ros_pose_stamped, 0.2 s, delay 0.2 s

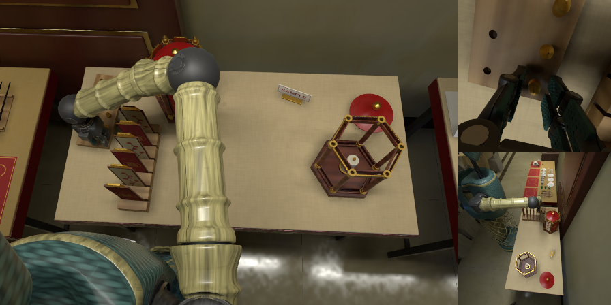R 552 311 47, 0 0 -100, 6 -100 0, 32. Base. Camera 156 -255 1252, 33 8 -94, 19 -98 -1
pose: {position: {x: 0.5520, y: 0.3107, z: 0.0470}, orientation: {x: -1.000, y: -0.030, z: 0.000, w: 0.002}}
gripper: {position: 0.0325}
base: {forward: 0.0000, left: 0.0000, turn_left: 0.000}

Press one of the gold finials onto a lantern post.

pose: {position: {x: 0.5522, y: 0.3106, z: 0.0398}, orientation: {x: -1.000, y: -0.030, z: -0.001, w: 0.003}}
